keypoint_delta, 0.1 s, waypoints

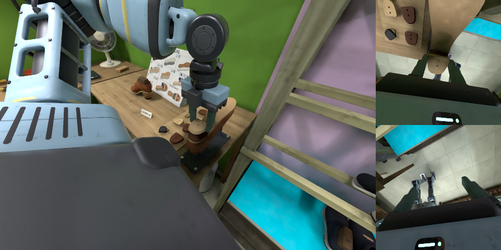R 368 115 -189, 0 100 0, 58 0 -82, 110. L 38 244 283, 0 100 1, 72 0 -69, 50. Base. Head 55 42. Camera 426, 0 67 74, 100 0 0

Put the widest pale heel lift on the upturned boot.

R500500500 L500511500492499508508499493 B500500500 E499500
